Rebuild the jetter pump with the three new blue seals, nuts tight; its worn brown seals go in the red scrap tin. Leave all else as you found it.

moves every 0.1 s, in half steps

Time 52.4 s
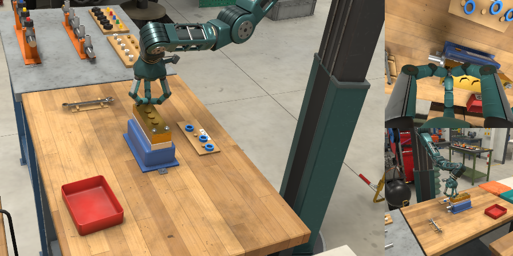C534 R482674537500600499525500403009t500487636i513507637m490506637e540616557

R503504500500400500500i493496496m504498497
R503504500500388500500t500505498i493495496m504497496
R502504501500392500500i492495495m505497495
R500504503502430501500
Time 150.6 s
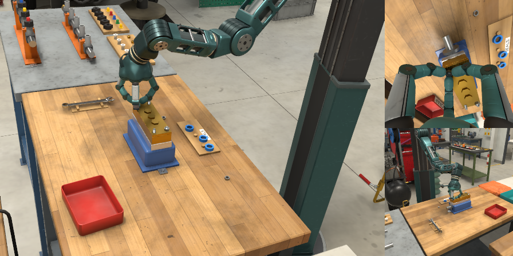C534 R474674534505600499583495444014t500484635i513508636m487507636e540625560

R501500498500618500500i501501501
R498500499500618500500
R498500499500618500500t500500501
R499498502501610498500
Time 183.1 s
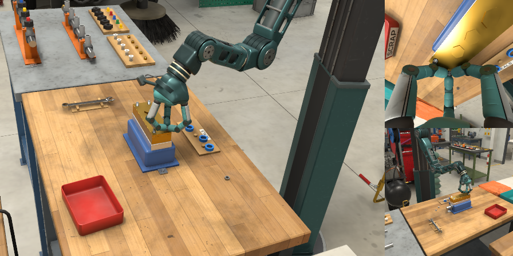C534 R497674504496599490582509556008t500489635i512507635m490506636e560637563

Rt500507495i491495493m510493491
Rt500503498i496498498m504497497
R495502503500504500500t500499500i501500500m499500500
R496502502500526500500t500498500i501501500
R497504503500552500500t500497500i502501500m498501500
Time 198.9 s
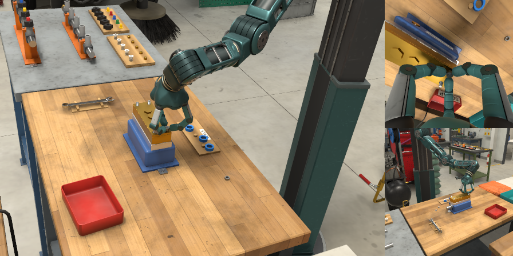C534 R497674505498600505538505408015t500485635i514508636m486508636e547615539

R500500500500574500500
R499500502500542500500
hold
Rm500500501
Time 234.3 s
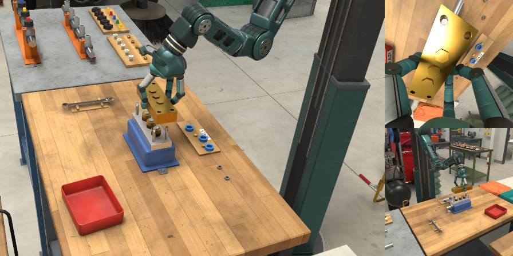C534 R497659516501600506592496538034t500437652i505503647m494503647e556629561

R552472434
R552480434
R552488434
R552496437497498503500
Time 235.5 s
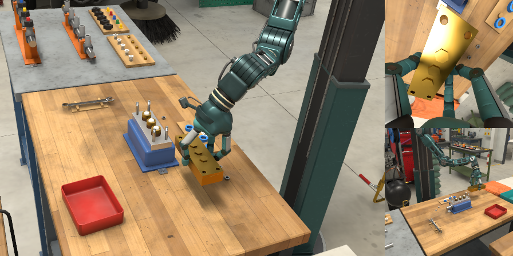C534 R526675477502600506592496540034t500437652i505503647m494503647e567622541

R519560480495500503500
R513564485
R506560492
R503548497
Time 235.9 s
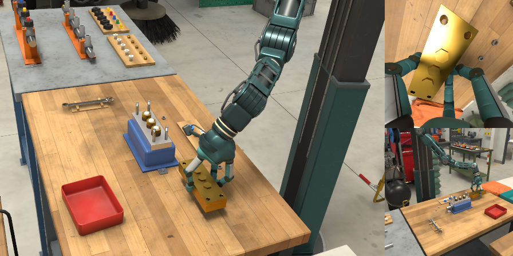C534 R529692473502600505592496540034t500437652i505503647m494503647e568619537

R500530500
R499514502
R499506502
R499504502
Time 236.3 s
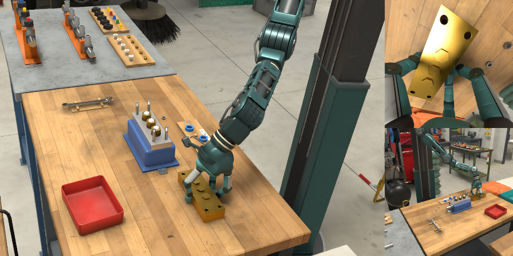C534 R529699473502600505592496540034t500437652i505503647m494503647e567616535

R500496500
hold
R502496501500500503500
hold
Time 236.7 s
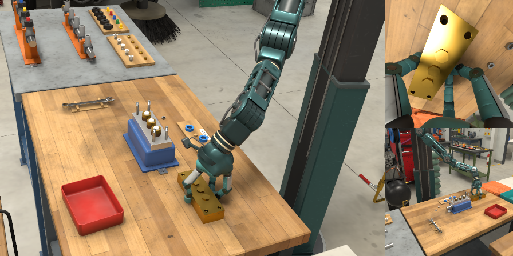C534 R529700472501600504592497540034t500437652i505503647m494503647e567615534

hold
R503506503501500498500t500543493i473484474m526485476
Rt500541495i482489485m518490486
R502504504t500518502i507504505m493504505
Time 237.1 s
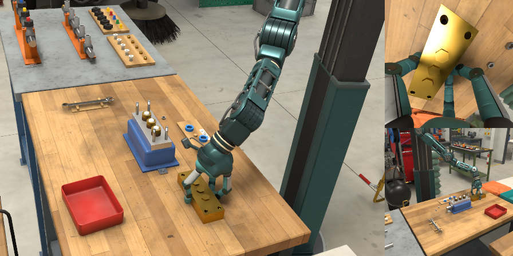C534 R529700472502600505592497540034t500437652i505503647m494503647e566613532

R502504504500500500500t500494504i536521512m464521512
Rt500483502i558533508m442533508
Rt500479499
R506514508i532519497
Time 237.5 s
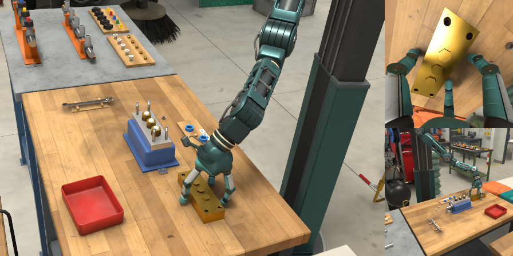C534 R528698472501600503592498540110t500422655i553531658m457525658e566614533

Rt500494498i520511494m467519493
Rt500497499m470517489
Rm476514489
R502490504t500507501i500500499m495503497
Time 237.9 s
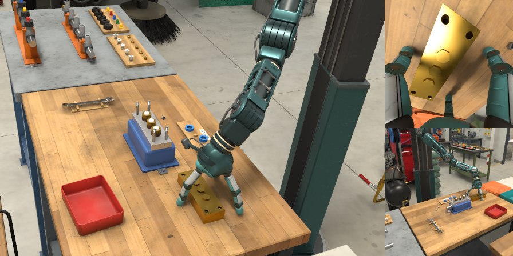C534 R529700472501600504592497540148t500415652i572542653m419547649e566614533

R501484506t500518500i494496500m513493503
R499472504t500514500i490494500m520489505
R499458504t500508499i491495500m516491503
R495450506500502500500t500502499i491495499m512493501
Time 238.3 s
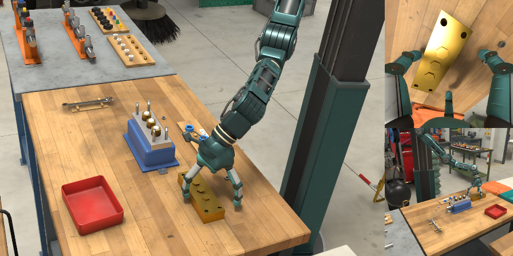C534 R529694473502600504592497540127t500431653i562536653m435537652e567618536

R482450519500508500500t500502499i491495499m511494500
R469454531500512500500t500502500i491495500m510494500
R461458541500514500500t500505500i489494500m510494500
R456462544500516500500t500507500i489494500m511494500
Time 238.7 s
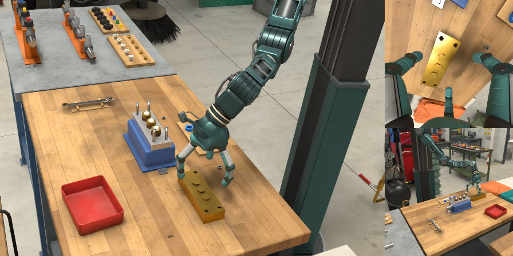C534 R523683479502600504595497532107t500434652i551530653m448530652e566622542

R453464544500518500500t500509500i490494500m511494500
R453466544502518501500t500509500i490494498m510494500
R453468544502518501500t500508500i490494494m510494495
R453468544499518502500t500508500i490494490m510494490
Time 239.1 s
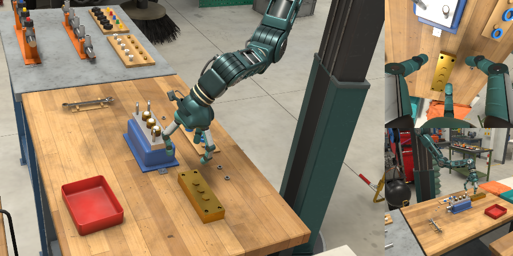C534 R513676488502600503598498519079t500446652i538522650m461523651e563624547

R453468547499518502500t500509500i489494486m510494486
R452470549502518501500t500512495i490494490m510494489
R452472549502518501500t500512491i491495495m510494494
R452474546499520502500t500511488i497499499m503498498
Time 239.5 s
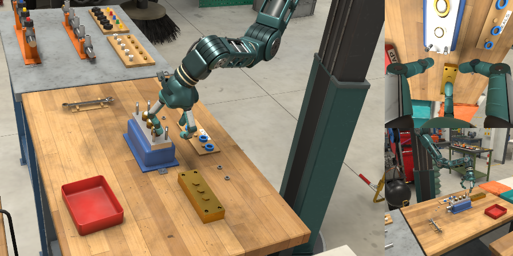C534 R502669499501600502600499505049t500460648i525514637m474515637e558624550

R452478546499520502500t500512489i497498499m503498499
R452480546500518500500t500510493m502499500
R460490539500514500500t500507497m502499500
R470502530502512501500t500500502i493496496m507496496
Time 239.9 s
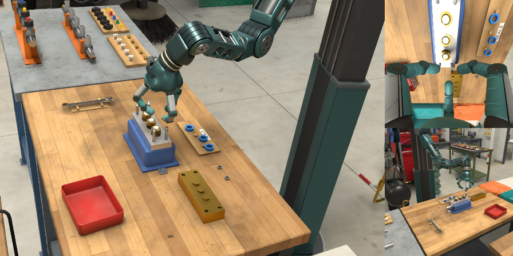C534 R492665508501600501600499492036t500473637i522513636m477513637e553623553

R484504516t500509496i481489487m519489486
R495500503t500498499i501501501m499500501
Rt500502499i506503504m495503504
Rt500498501i511506507m490506507
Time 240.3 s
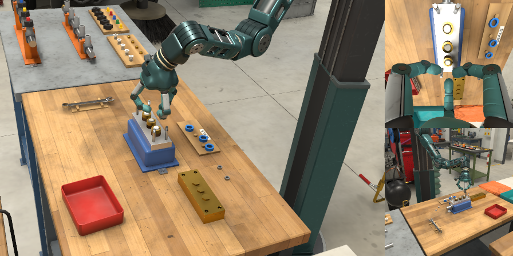C534 R490666510501600502599500489027t500474636i517510634m483510634e552623553

hold
hold
R497502500
hold
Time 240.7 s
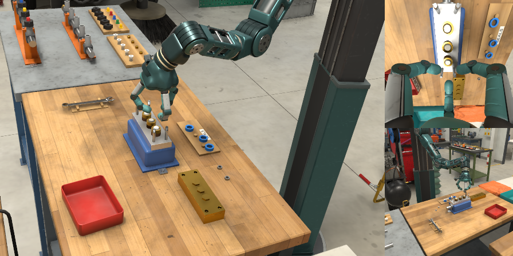C534 R490666510500600502599500489033t500475636i522513637m479512637e552623553

R498502499
hold
hold
hold
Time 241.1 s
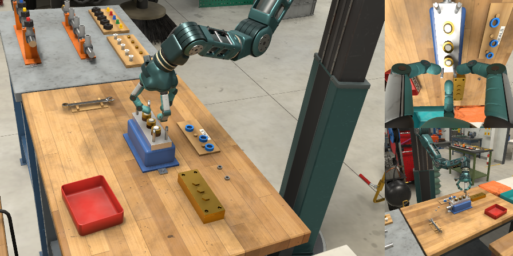C534 R490666510500600502599500489034t500475636i522513637m479512637e552623553

R500520500
R500542500
R502548501
R500542500
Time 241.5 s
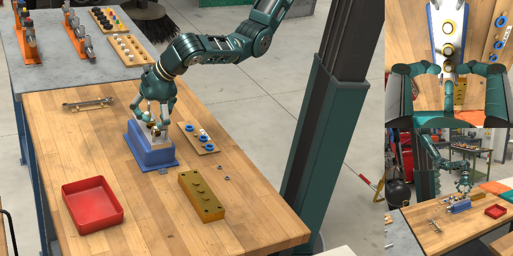C534 R490674510501600502599500489034t500475636i522513637m479512637e553624554

R500526500
hold
hold
hold
R500508500497500500500
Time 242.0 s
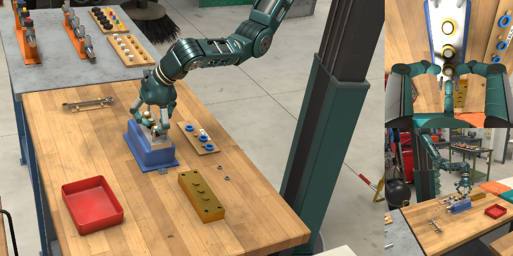C534 R490677510500600502599500489034t500475636i522513637m479512637e553624554

R498516499
R500518500497502500500
R500516500496502502500
hold
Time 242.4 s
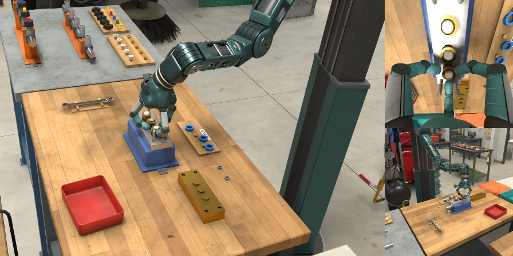C534 R490680510500600500599500488034t500475636i522513637m479512637e554625555

hold
hold
hold
Rt500504500i497498500m503499500
Rt500506500i495497500m504497500
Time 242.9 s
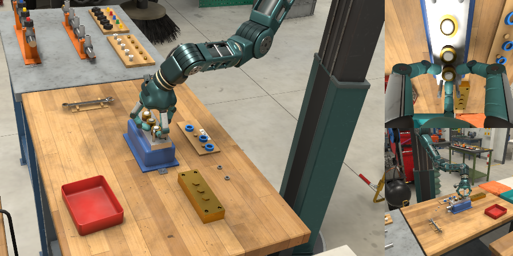C534 R490680510500600499599500488030t500477636i521512637m480512637e554625555

Rm505497500
R500500500t500504500i495497500m505497500
Rt500501500i495497500m502499500
Rt500500498i497498497m503498497
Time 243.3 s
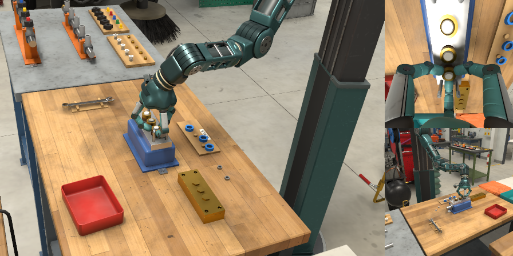C534 R490680510500600499599500488023t500480637i517510638m483510637e554625555

Rt500503497i493496495m507496495
hold
Ri495497496
R500494500
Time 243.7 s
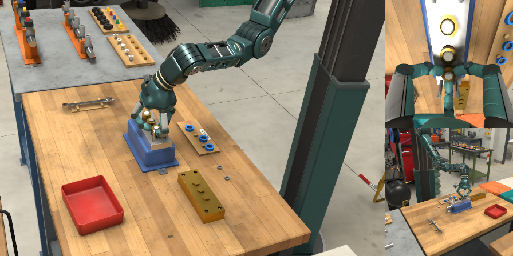C534 R490680510500600499599500488021t500480635i516509636m484509636e554625555

R500486500
R500478500m505497497
R498474499
R500476500
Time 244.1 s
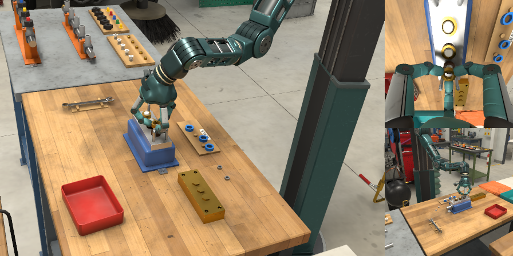C534 R489676510500600499599500488021t500480635i516509636m484509636e553625555

R500482500
hold
hold
hold
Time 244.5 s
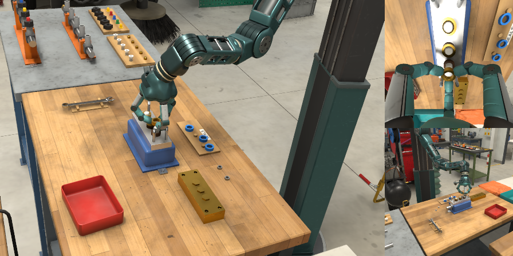C534 R490674510500600499599500488021t500480635i516509636m484509636e553625555

R504480498
R515462494
R538466479
R561482467
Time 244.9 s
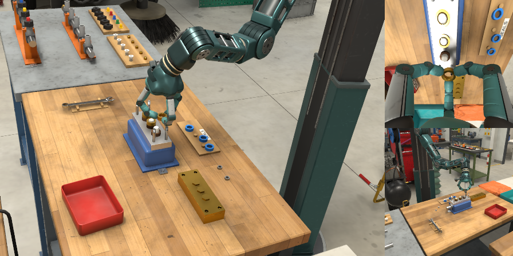C534 R495668507500600499599500488021t500480635i516509636m484509636e555625554

R578502458
R588520453i495496497m505496496
R589536452
R585544453i495496497m505496496
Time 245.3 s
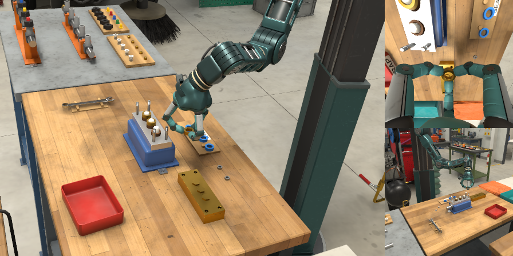C534 R514673497499600499599501488021t500480635i516509636m484509636e564627551

R584550455i495496497m505496497
R582552457i495496497m505496497
R581556458500498500500i495496497m504496497
R580558457i495496497m504496497
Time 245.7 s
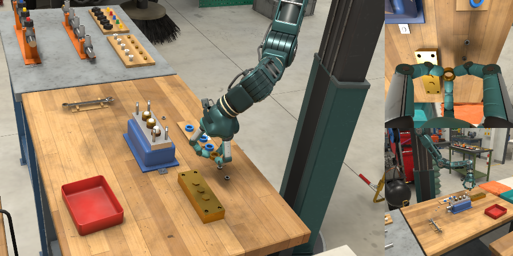C534 R532685487499600500599501489021t500480635i516509636m484509636e572628548

R576562459i495495497m505495497
R571562460t500504498i494495496m506495496
R557558469t500505497i493494495m507494495
R539552478i493494495m507494495
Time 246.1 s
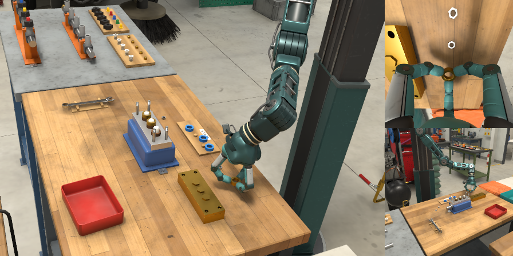C534 R546699480499600500599501489021t500481635i516509636m484509636e577624541

R519542490i493494495m507494495
R505530497i493494495m507494495
R500516500i493494495m507494495
R499506502i493494495m507494495
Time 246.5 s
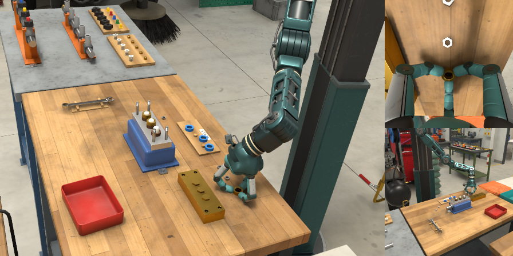C534 R548704479499600500599501489021t500481635i516509636m484509635e578621536

Ri493494495m507494495
Rt500503498i496496497m504495497
Rt500502499i497497498m503497498
Rt500501499i499499499m501499499
Rt500499500i501500500m499500500
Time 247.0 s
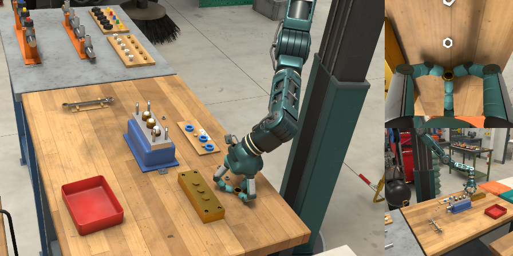C534 R547704479499600499599501489022t500480635i516509636m484509636e578621537

Rt500499500
Rt500498500i501501500m499501500
Rt500498500i502501500m498501500
Rt500496500i504502500m497502500
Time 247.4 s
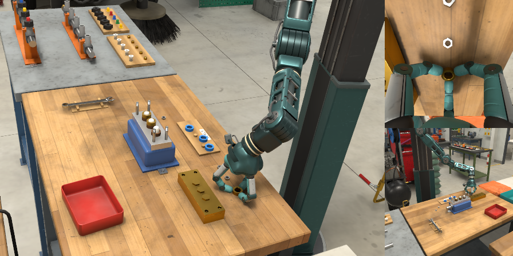C534 R547704479499600499599501489025t500478636i518510635m482510636e578621537

Rm496502500
Rt500499500i503502500
hold
R500496500
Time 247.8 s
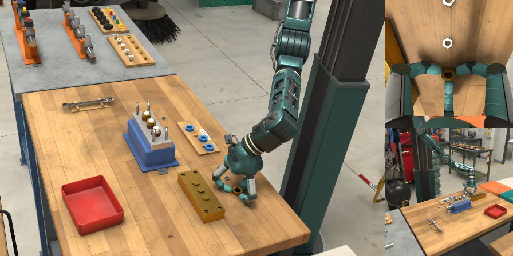C534 R548704479499600499599501489032t500475636i521512635m479512636e578621537

R500482500m501500500
R497464503m500500501
R485446511500506500500t500499501i500500501
R470438524500514500500
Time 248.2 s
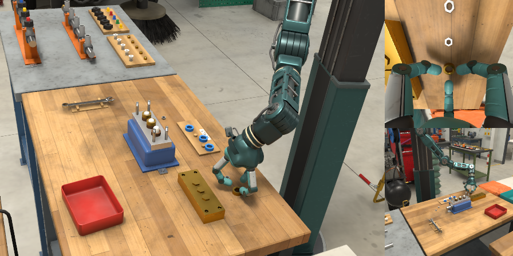C534 R546697480499600499599501487033t500475636i522512636m479512636e578624541

R451438537500522500500m499500500
R438442547501528498500
R430448551501532498500
R427456554500532500500
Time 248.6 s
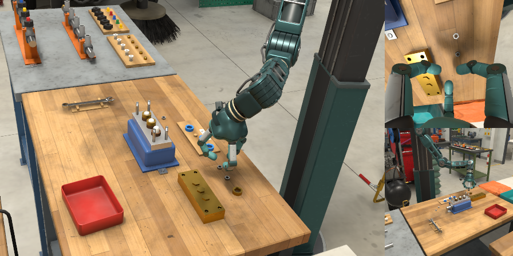C534 R534684489500600499595500468033t500475636i522512636m478513636e573627546

R427458554500532500500
R426460555502534501500
R426462555502534501500
R425466557500534500500
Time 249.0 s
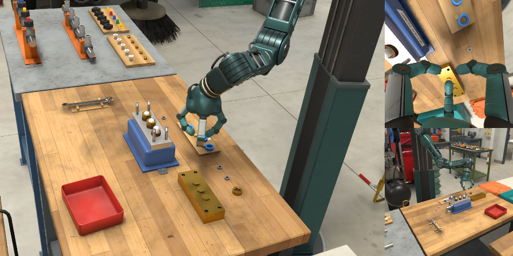C534 R517675501499600499583500445034t500475636i522512636m478513636e565626549

R423470559501534498500
R422474557503534500500
R422476557502536501500
R423480559500536500500
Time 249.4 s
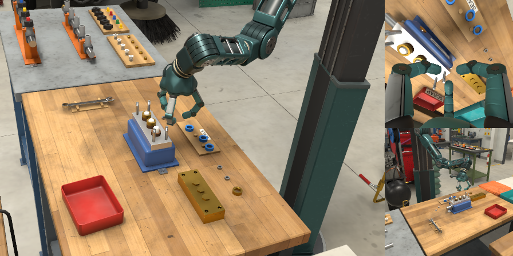C534 R500669514500600499566500425034t500475636i522512636m478513636e554623551

R423488559500534500500
R425496557502534501500
R438510547502528501500
R454522534502520501500
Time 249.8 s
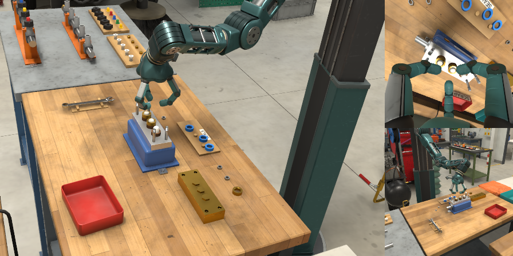C534 R485669526500600500545500411034t500475636i522512636m478513636e543617553

R476532517500510500500
R493532505499504502500
R502522501
hold
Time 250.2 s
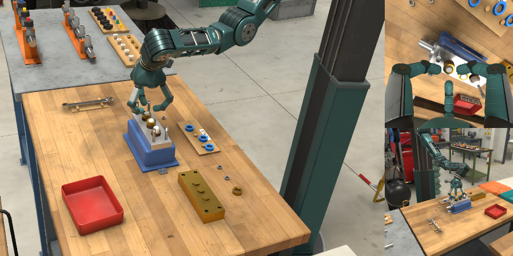C534 R481675529500600500541500409034t500475636i522512636m478513636e541616553

hold
hold
R498506499
R498512499
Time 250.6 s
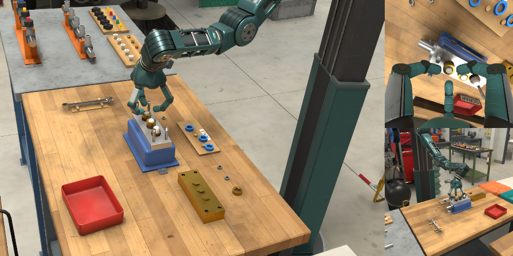C534 R481675528499600500541500409034t500475636i522512636m478513636e541616553

R500518500
R500522500
R500520500
R498514499
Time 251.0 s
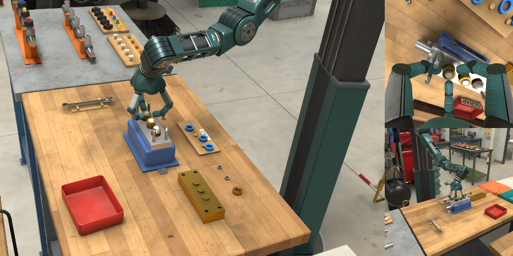C534 R481680528499600500541500409034t500475636i522512636m478513636e541615553

hold
R500502500
hold
hold
Rt500503500i498499500m502499500
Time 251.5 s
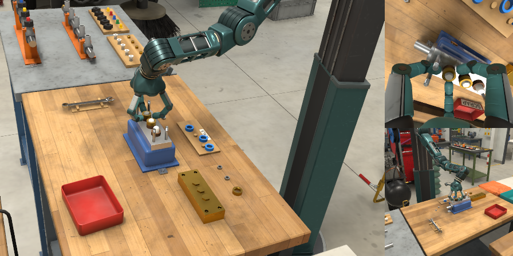C534 R481681528499600500541500409033t500475636i521512636m478513636e540615553

Rt500505500i496498500m504498500
Rt500505500i496498500m504498500
Rt500504500i496498500m504498500
Rt500503500i496498500m504498500
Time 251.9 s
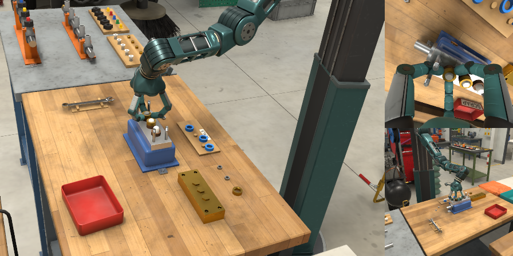C534 R481681528499600500541500409023t500480637i517510637m483510637e540615553

Rt500498500i499500500m504498500
Rt500500499i498499499m502499499
Rt500503497i494497496m505497496
Rt500505497i493496495m506496495
Rt500504498i494497496m505497496
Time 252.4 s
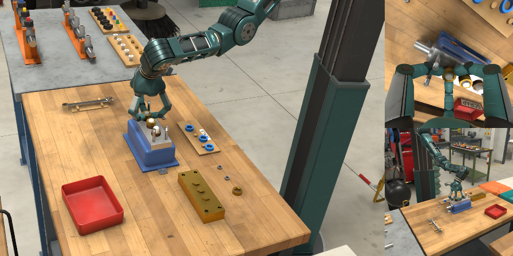C534 R481681528499600500541500409021t500481635i517510636m484509636e540615553

R500498500i494496496
R500492500m505497497
R500486500
R500480500
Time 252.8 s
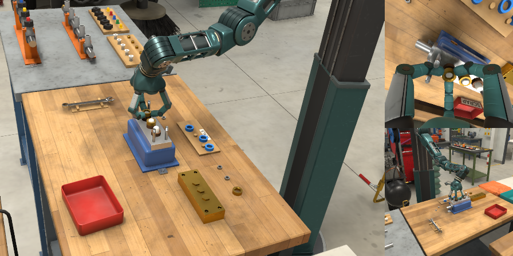C534 R481679528499600499541500409021t500481636i517510636m484509636e541615553

R500474500
R500476500
R502484501
R502492501
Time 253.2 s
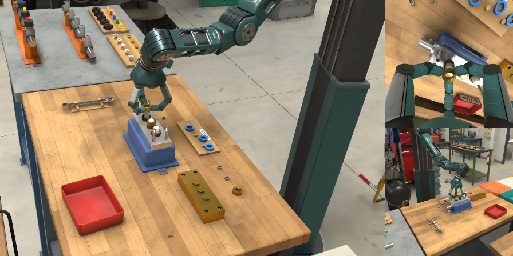C534 R481674528499600499541500409021t500481636i517510636m484509636e541616553

hold
R500500500
hold
R500496500
R499482504
R498470512
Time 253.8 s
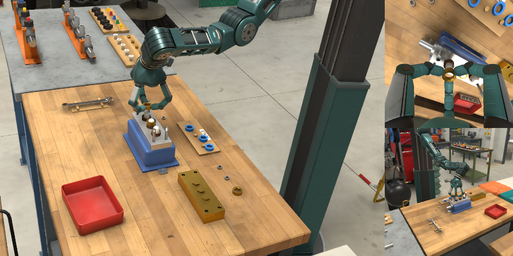C534 R481673529499600500541500409021t500481636i517510636m484509636e541616553

R493470531
R489482551
R487502569
R485522584
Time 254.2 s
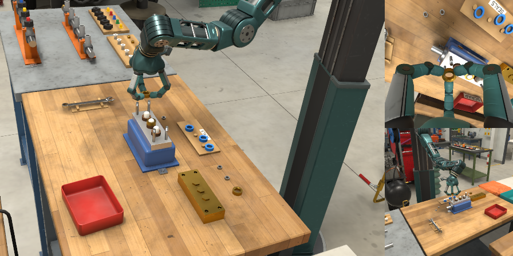C534 R479669539499600499541500409021t500481636i517510636m484509636e541619559

R483538587
R484546585
R485550581
R485554578
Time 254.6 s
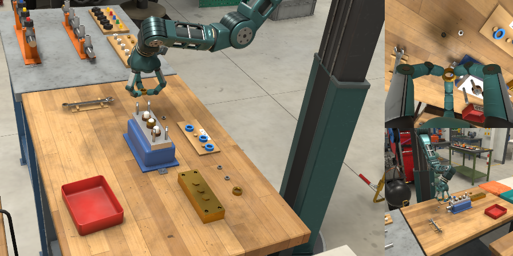C534 R476679557500600499541499409021t500481636i517510636m484509636e543625570

R486558577t500504497i493497496m506497497
R487560575t500505497i492496495m507497496
R487562569502498501500i491496495m508496496
R489562564t500505497i491496494
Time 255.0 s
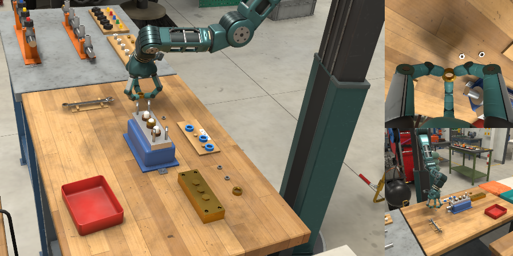C534 R473692574500600500542500409021t500481635i516509636m484509636e543626577

R492554548i491496494
R493546531i491496494m508496495
R496536515i491496495m508496495
R499528504
